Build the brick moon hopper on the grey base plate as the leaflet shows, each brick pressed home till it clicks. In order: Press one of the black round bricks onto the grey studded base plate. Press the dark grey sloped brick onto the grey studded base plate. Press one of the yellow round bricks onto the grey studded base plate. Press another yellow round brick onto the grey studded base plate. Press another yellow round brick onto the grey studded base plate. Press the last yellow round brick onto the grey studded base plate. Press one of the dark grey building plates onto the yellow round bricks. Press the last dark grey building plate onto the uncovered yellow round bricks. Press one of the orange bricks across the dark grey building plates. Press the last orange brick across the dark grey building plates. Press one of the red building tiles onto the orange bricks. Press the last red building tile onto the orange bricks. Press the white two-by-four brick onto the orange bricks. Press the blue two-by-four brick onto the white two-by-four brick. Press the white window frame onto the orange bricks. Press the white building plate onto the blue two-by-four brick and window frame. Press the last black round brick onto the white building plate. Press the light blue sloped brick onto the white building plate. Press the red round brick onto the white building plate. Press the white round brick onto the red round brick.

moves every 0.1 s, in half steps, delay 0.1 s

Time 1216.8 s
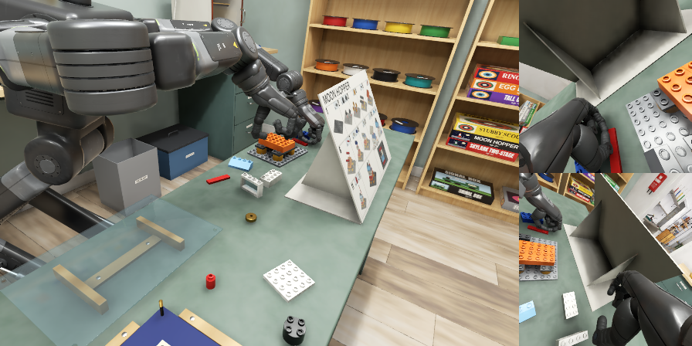C529 R515570413501600499598500518024t517519606i516574608m506543574r490540566l478539559e458520333 L551604491500600500413500550000t517461605i520450606m506456566r490458559l478459553e467527541

L499506496t501496499
L495496497m500500499r500500499
L495484497
L495468497t501500500i500498500m500500502r500501501l501501501
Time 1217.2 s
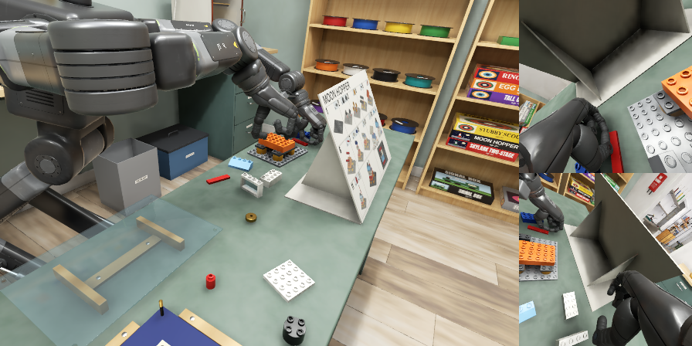C529 R515570413501600499598500518024t517519606i516574608m506543574r490540566l478539559e458520333 L552604490500600500413500550000t517461606i519450607m506456565r490458558l478459552e468528540

L496456497t500507501i499489500m500501505l500501502
L495468497t500510501i498484500m500501508r500502506l500501504e500494498
Lt499511501i498486501r500500505l500501503
Li499492500m500500505r500500504
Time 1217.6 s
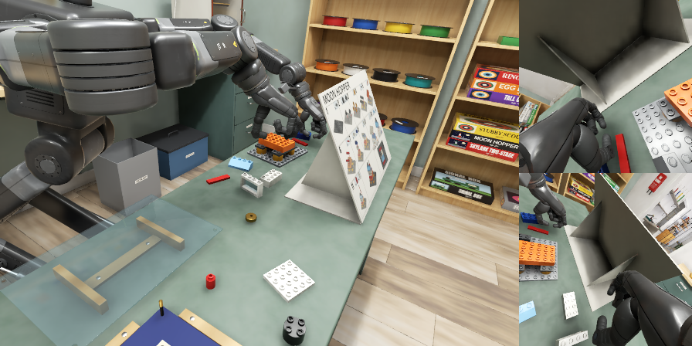C529 R515570413501600499598499518024t517519606i516574608m506543574r490540566l478539559e457520333 L552598490500600500413500550006t517468607i518437607m506457571r490460561l478460555e467524541

Lt500504500r500500502l500500502
Lr500500502l500500502
L494496499
L494488499r500500502l500500501
L496474497500494500500l501500501
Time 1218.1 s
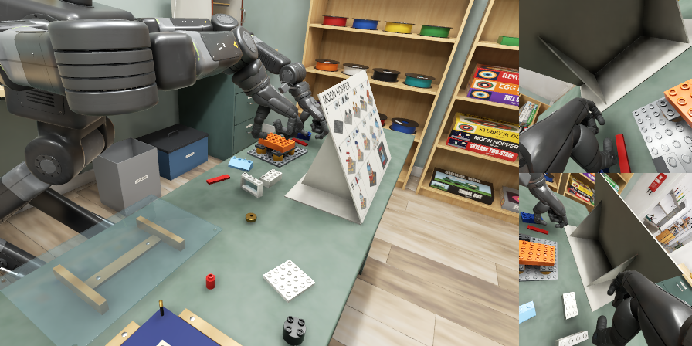C529 R515570413501600499598500518024t517519606i516574608m506543574r490540566l478539559e458520333 L552598490500600500413500550014t517474607i517432607m506457574r490459565l478460558e467524541

L496456497500486500500
L495452497500472500500
L493462496500458500500l500501501e503458484
L495478495500444500500e509462473
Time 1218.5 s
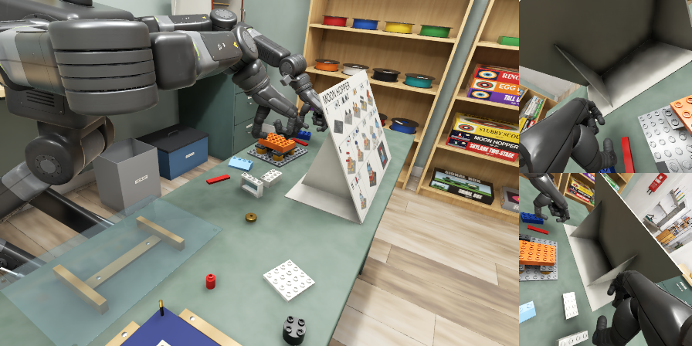C529 R515570413501600499598500518024t517519606i516574608m506543574r490540566l478539559e457520333 L552590491500600500409500541014t517474607i517432607m506457574r490459566l479460559e466518541

L495490497502436500500e513488474
L495498497502432500500e518508473
L495500497500432500500
L495500497500432500500
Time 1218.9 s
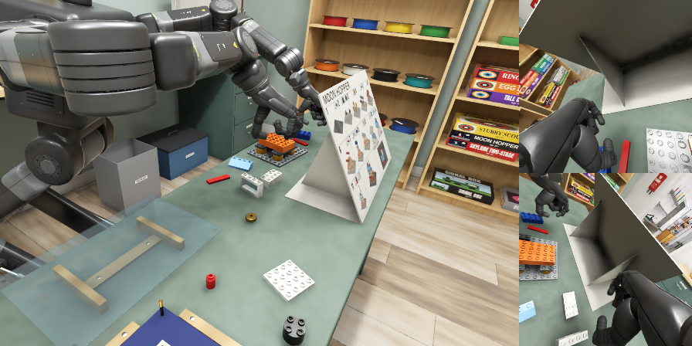C529 R515570413501600499598500517024t517519606i516574608m506543574r490540566l478539559e458520333 L552587490500600500400500501014t517474607i517432607m506457574r490459566l479461560e467513537

L495502497500430500500e527502446
L496500497500432500500
L496500497500436500500
L494502499500444500500
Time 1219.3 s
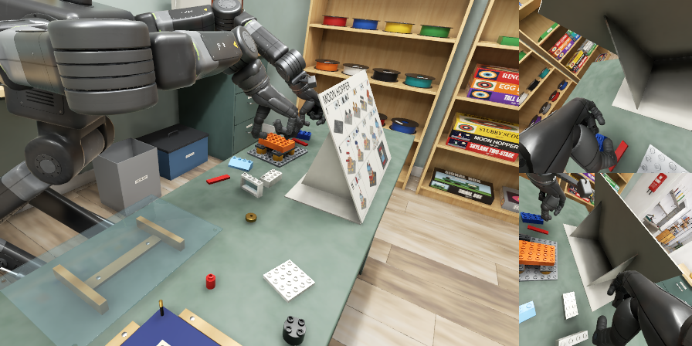C529 R515570413501600499598499518024t517519606i516574608m506543574r490540566l478539559e457520333 L551587490500600500411500455014t517474607i517432607m506457574r490459566l479461560e471511528

L494504499502460500500
L496508497502474500500e512514470
L496516497e510516480
L496520497
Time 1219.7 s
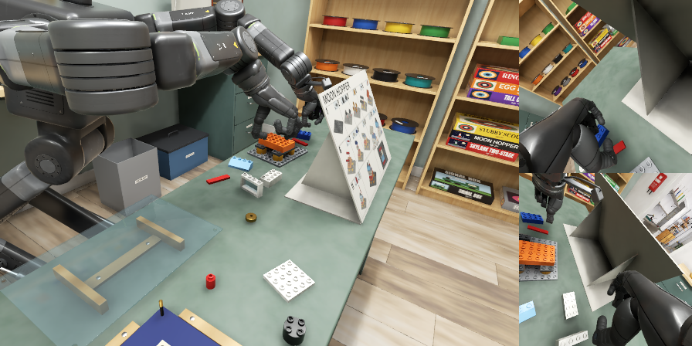C529 R515570413501600499598500518024t517519606i516574608m506543574r490540566l478539559e458520333 L551588490500600500428500430014t517474607i517432607m506457574r490459566l479461560e474513521

L496516499500500500500
L498510500
hold
L496502497
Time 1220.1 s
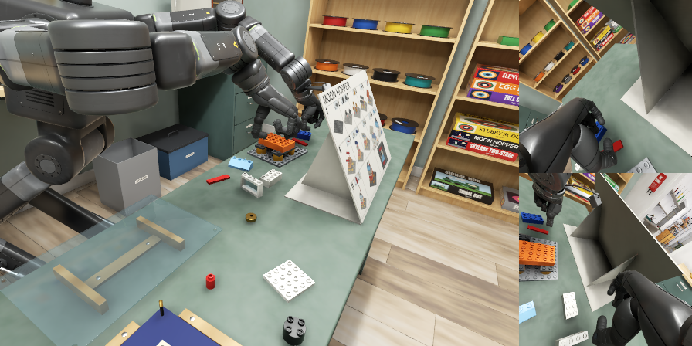C529 R515570413501600499598499518024t517519606i516574608m506543574r490540566l478539559e458520333 L551591490500600500429500429014t517474607i517432607m506457574r490459566l479461560e475514520

hold
hold
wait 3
L496494499t500495500i500505501
L496484499500502500500
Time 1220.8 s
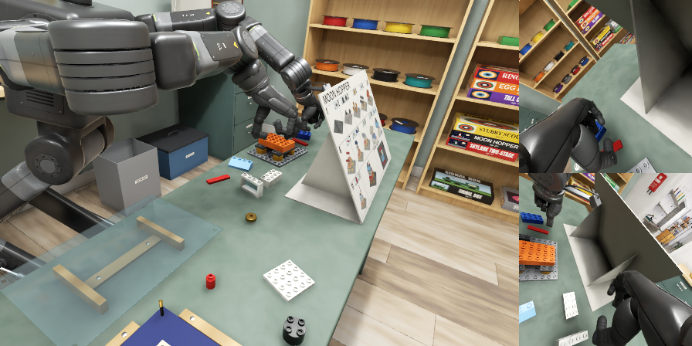C529 R515570413501600499598500518024t517519606i516574608m506543574r490540566l478539559e458520333 L551591490500600500429500429014t517474607i517432607m506457574r490459566l479461560e475514520

L496464499500508500500i500505500
L494452501500520500500i501506500
L489454502500536500500t500499500i501506500
L485470503500550500500t500498500i501505500e475488554
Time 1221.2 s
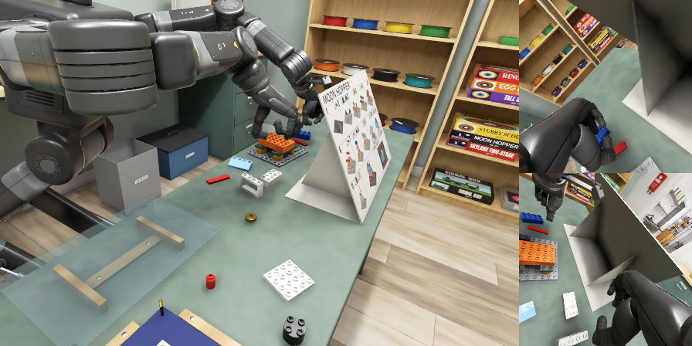C529 R515570413501600499598500518024t517519606i516574608m506543574r490540566l478539559e458520333 L551585490500600500425500434006t517469607i518438608m506457574r490459566l479461560e473511523

L485484503500560498500t500497500i500506500e472492558
L485496505500566500500t500496500i500506500
L485502505500568500500i500506499
L485500505500568500500t500497499
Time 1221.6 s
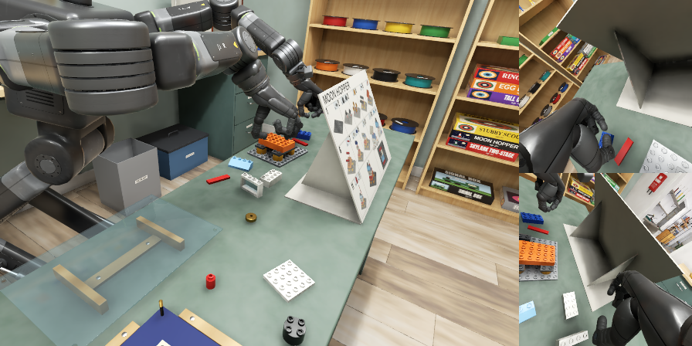C529 R515570413501600499598500518024t517519606i516574608m506543574r490540566l478539559e458520333 L548581492500600500405500468000t517466607i519446609m506457574r490459566l479461560e468507534

L483500505500568500500t500497499i500502499e474522550
L483500505498568500500t500497500e477524542
L485500505498564500500t500496500e481526535
L485502505500560500500t500496500
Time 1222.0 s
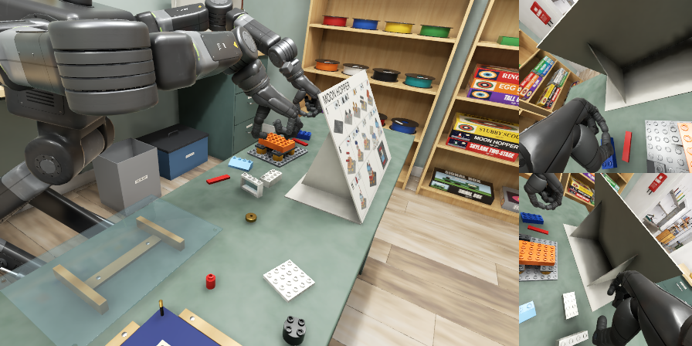C529 R515570413501600499598499518024t517519606i516574608m506543574r490540566l478539559e458520333 L546581493500600500401500515000t517462606i519449608m506457574r490459566l479461560e462510545

L487514504500548500500t500498500
L490530500500534500500t501498498i501503498m500500499r500500498l500499499
L492548498500518500500m500500497r500500497l501500498
L493558496l501500497
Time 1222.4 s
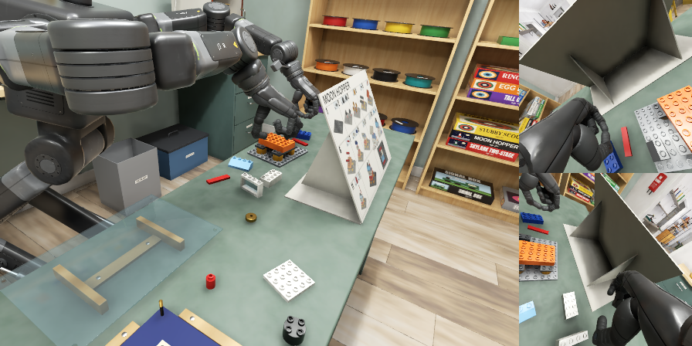C529 R515570413501600499598500518024t517519606i516574608m506543574r490540566l478539559e457520333 L544583494500600500412500547000t517460607i519448608m506457574r490459566l479461560e459516549

L494550499t500498499m500500497r500500497l500500497
L495532497i500502499m500500497
L496514497r499499498l500499498
Lm500500498
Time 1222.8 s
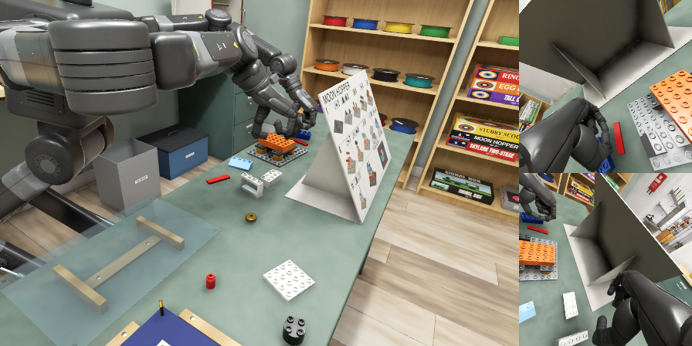C529 R515570413501600499598500518024t517519606i516574608m506543574r490540566l478539559e457520333 L544593494500600499413500549000t518461606i520449607m507457570r491460562l479461556e460520549

Lr500499499
Lr500500499
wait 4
Lt500499499
hold
hold
L495514497i500501499
L495528497e510516490
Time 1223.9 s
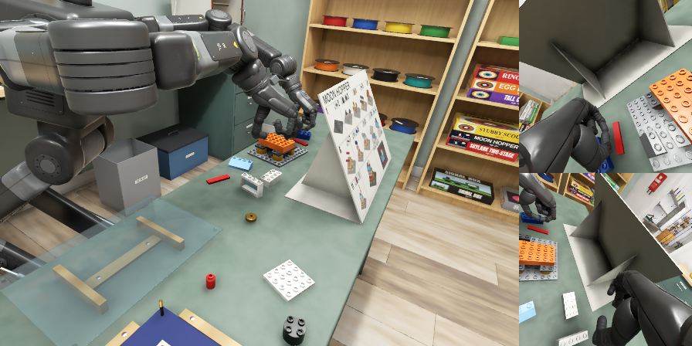C529 R515570413501600499598500518024t517519606i516574608m506543574r490540566l478539559e457520333 L544593494500600500413500549000t517461606i519449607m507457568r490459561l479460555e461521549

L495540497
L496540497
L495538497
L495528497
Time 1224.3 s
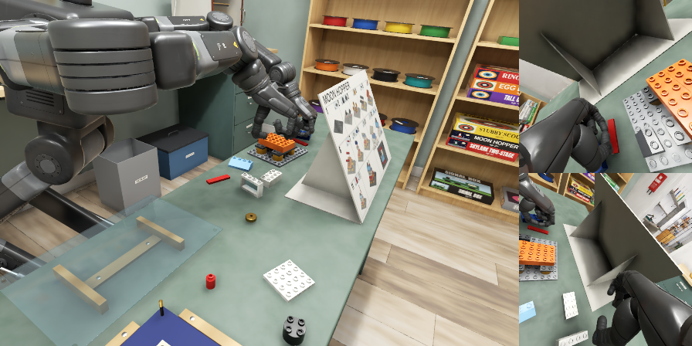C529 R515570413501600499598499518024t517519606i516574608m506543574r490540566l478539559e457520333 L544600494500600500413500549000t517461606i519449607m507457568r490459561l479460555e462523548

L495522497
L496518497
L501512494
L508510489t500497499i500502500
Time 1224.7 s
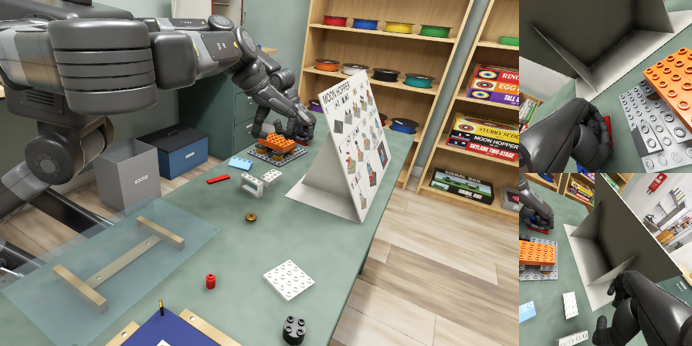C529 R515570413501600499598499518024t517519606i516574608m506543574r490540566l478539559e457520333 L544604494500600499413500549000t517461605i520450606m507457568r490459561l479460555e462525547

L523510484502502500500t501496499i501503500m500499498r500499499l500499499
L533510480r500499498l500499498
L528510481i500502500m500499498
L517510485m500500498r500499498
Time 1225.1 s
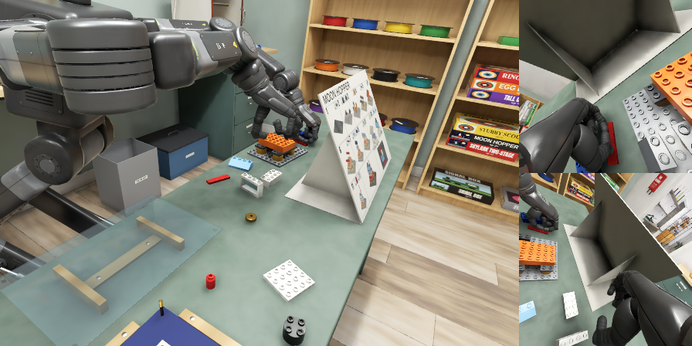C529 R515570413501600499598499518024t517519606i516574608m506543574r490540566l478539559e458520333 L549604492500600500413500550000t518461605i520451606m507456567r490458560l478459554e465527543

L506510491l500500499
L499506496
L495496497
L495484497
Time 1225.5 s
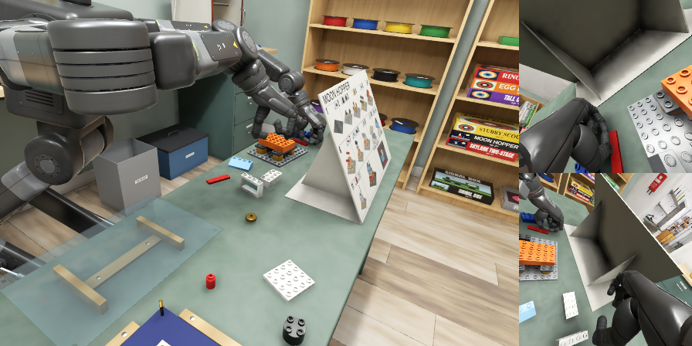C529 R515570413501600499598500518024t517519606i516574608m506543574r490540566l478539559e458520333 L552604490500600500413500550000t517461605i520450606m507456565r490457558l478459552e467529540

L495468497t501500500i500498500m500500502r500501501l501500501e500488498
L495456497t500507501i499489501r500502504l501501504e500486500
L495468497t500511502i498484501m500501507r500503505l501503505
L495488497t499511501i498486501m500500505r500501506l500501505
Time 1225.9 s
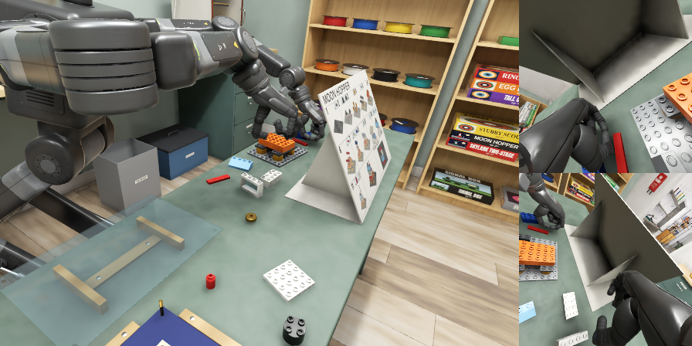C529 R515570413501600499598499518024t517519606i516574608m506543574r490540566l478539559e457520333 L552599490500600500414500550000t518462606i519447607m507456566r490458559l479459554e467525541

L496500499i499492500m499500506l500500504
Lt500503499r500500502l500500502
Lr500500501
Lm500500501r500500501
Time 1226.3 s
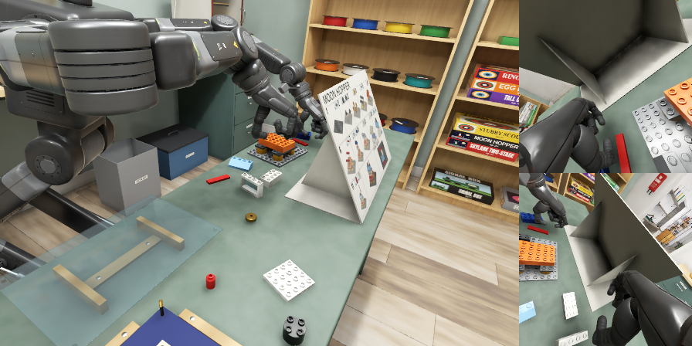C529 R515570413501600499598500518024t517519606i516574608m506543574r490540566l478539559e458520333 L552598490500600500414500550013t517473607i517433608m506456573r490460565l479461559e467524541

L495498497
L495492497
L496484497500498500500
L496466497500490500500
L495452497500480500500
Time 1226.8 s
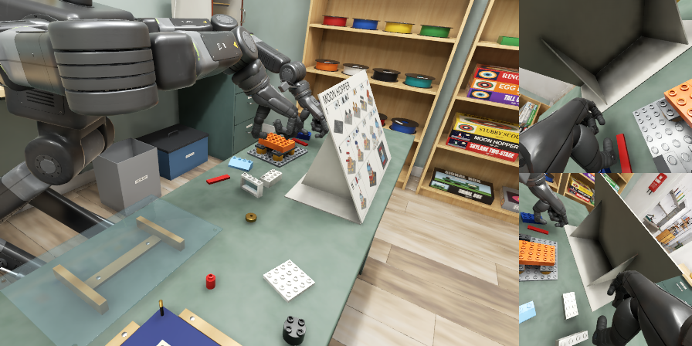C529 R515570413501600499598500518024t517519606i516574608m506543574r490540566l478539559e458520333 L552596490500600500413500550014t517473606i517432608m506456574r490460566l479461559e466524541

L495452497500464500500
L495468497502448500500e506460479
L495484495502438500500e512464468
L495494495500434500500e516488469
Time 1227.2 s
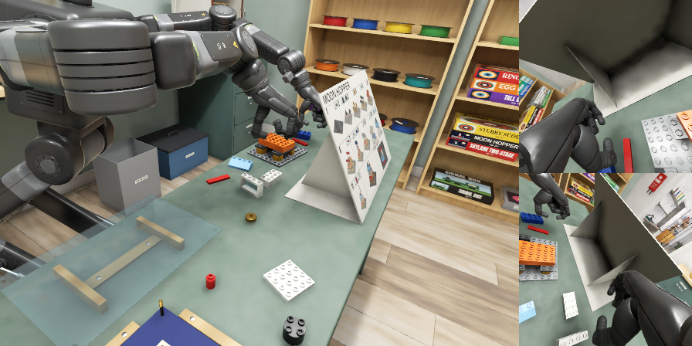C529 R515570413501600499598499518024t517519606i516574608m506543574r490540566l478539559e457520333 L552588491500600500404500529014t517473606i517432608m506456574r490460566l479461559e466515540

L495500497500432500500
L494502499500432500500
L495502497500432500500
L495500497500432500500
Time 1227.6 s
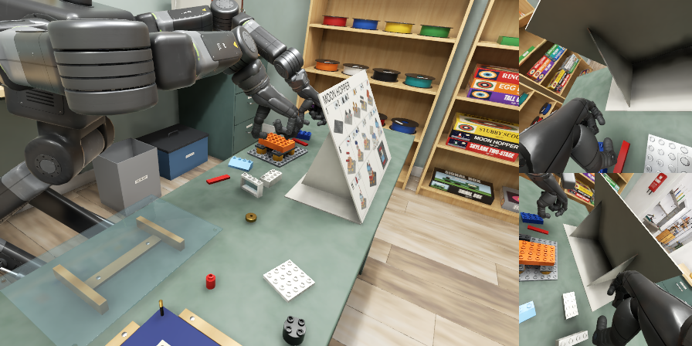C529 R515570413501600499598500518024t517519606i516574608m506543574r490540566l478539559e458520333 L551587490500600500401500483014t517473606i517432608m506456574r490460566l479461559e469512534

L495500497500434500500
L495502497502438500500
L495504497502452500500
L496506497500466500500
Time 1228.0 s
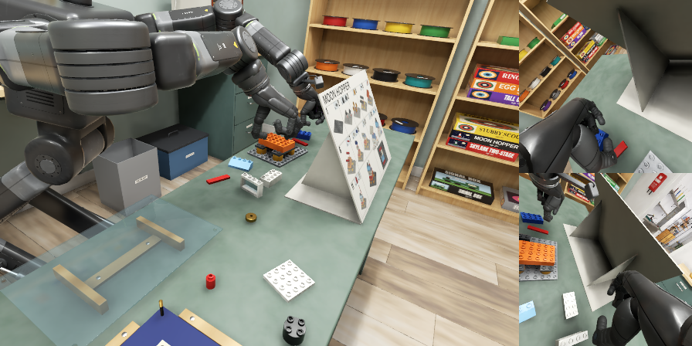C529 R515570413501600499598500518024t517519606i516574608m506543574r490540566l478539559e458520333 L551587490500600500419500441014t517473606i517432608m506456574r490460566l479461559e473512525

L496512499500482500500
L496518499
L496518497
L498514498
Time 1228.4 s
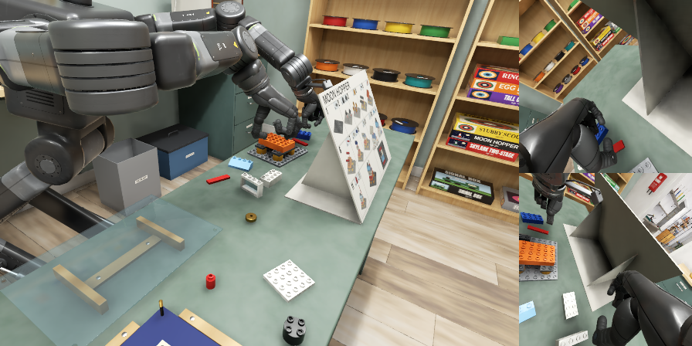C529 R515570413501600499598500518024t517519606i516574608m506543574r490540566l478539559e458520333 L551589490500600500430500429014t517473606i517432608m506456574r490460566l479461559e475514521

hold
hold
hold
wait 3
L496494499t500495500i500505500
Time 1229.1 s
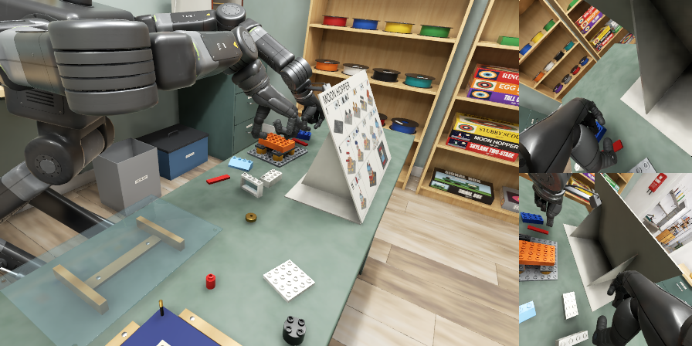C529 R515570413501600499598499518024t517519606i516574608m506543574r490540566l478539559e458520333 L551591490500600500429500429014t517473606i517432608m506456574r490460566l479461559e475515521

L496484499e501496496
L494466499500508500500i500505500
L492452498500520500500i501505500
L489454502500538500500t500499500i501505500
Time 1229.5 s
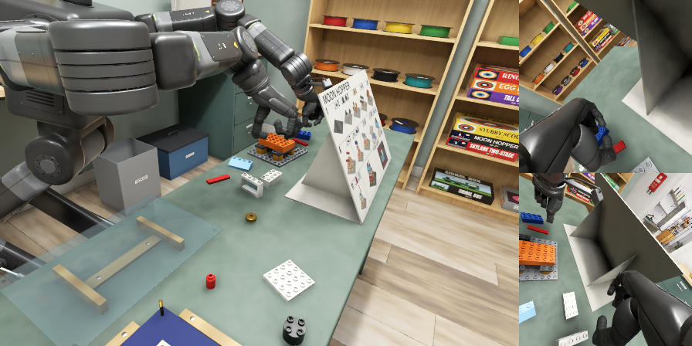C529 R515570413501600499598500518024t517519606i516574608m506543574r490540566l478539559e458520333 L551587490500600500427500432007t517469606i518437608m506456574r490460566l479461559e474513521

L487468504500552500500t500499500i501506500
L485486505500560500500t500497500i500506500e474498558
L485496505500566500500t500497500i500506500e472502558
L485500505500568500500t500496500i501506499
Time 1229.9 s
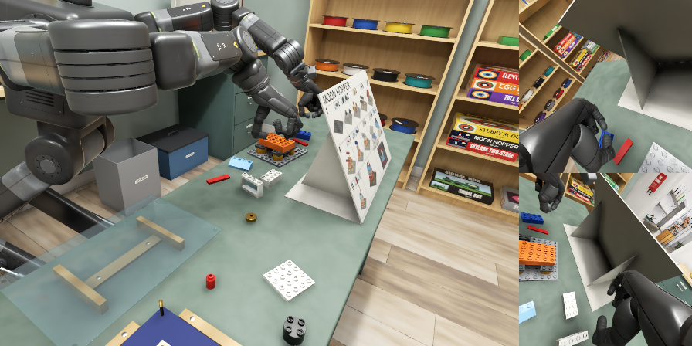C529 R515570413501600499598500518024t517519606i516574608m506543574r490540566l478539559e458520333 L549581491500600500407500462001t517466606i518444609m506456574r490460566l479461559e469509531

L483500505498568500500t500497500
L483502505498568500500t500497500
L483502505500568500500t500497500i500501500
L485500505500564498500t500496500
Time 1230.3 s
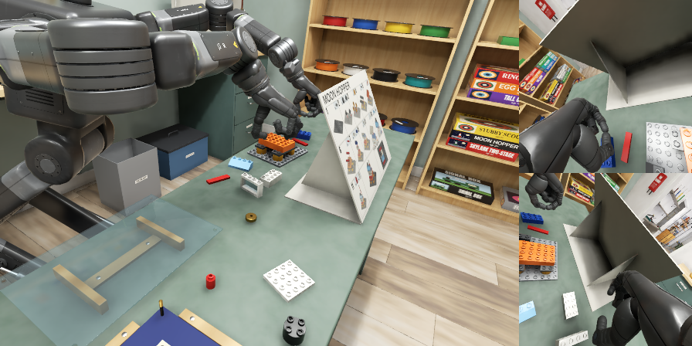C529 R515570413501600499598500518024t517519606i516574608m506543574r490540566l478539559e457520333 L546581493500600500400500509000t518463607i520449608m506456574r490460566l479461559e463510543

L485502503500560498500t500495500
L487514502500548500500t500498500e495534515
L490530500500534500500t500498498i500503498m500500499r500500499l500499499e503532505
L492548500500518500500m500500497r500500497l501499498
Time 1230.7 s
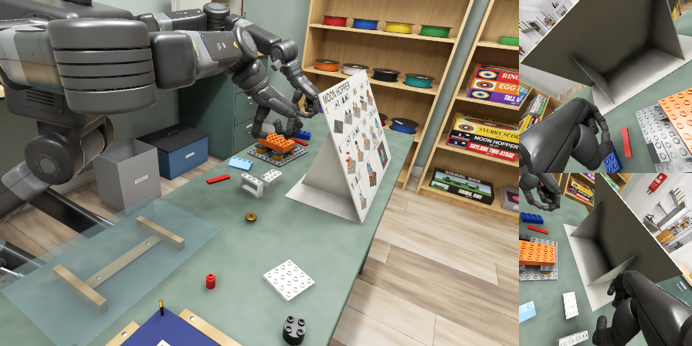C529 R515570413501600499598500518024t517519606i516574608m506543574r490540566l478539559e457520333 L544582494500600500411500545000t517460607i519448608m506456574r490460566l479461559e459515549

L492558498l501500497
L495548497m500500497r500500497l500500498
L495530497m500500497l500500498
L496514497r500499498
